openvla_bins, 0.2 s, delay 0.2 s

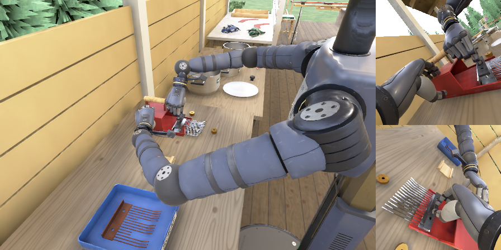R -39 -34 1053, 0 82 58, -28 55 -78, 4, tips 15 33 124, 16 59 126, 7 45 63, -10 43 56, -22 42 51. L -159 -22 1015, -5 16 99, 5 99 -15, 50, tips 15 -15 124, 21 -79 125, 4 -81 126, -12 -78 122, -28 -81 110. Base. Camera 628, 0 -82 -57

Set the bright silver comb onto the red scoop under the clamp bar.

128 128 128 128 128 128 0 128 128 128 128 128 128 128 128 128 128 128 128 128 128 128 128 128 128 128 128 128 92 128 128 128 128 128 128 128 130 127 128 128 128 128 128 128 128 128 128
